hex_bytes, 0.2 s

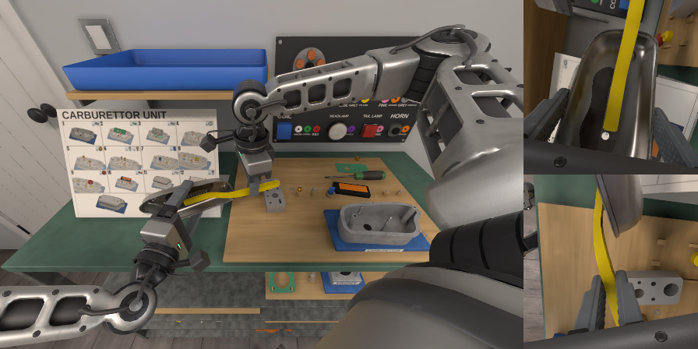R -23 321 331, -2 100 3, -34 -3 94, 13. L -159 324 292, 17 -3 98, -1 100 3, 89. Base. Head -33 40. Camera 451, 0 64 77, 100 0 0

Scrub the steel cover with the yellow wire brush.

9BF7B48037FA7FF844FFF800800800800800800480800800800800800
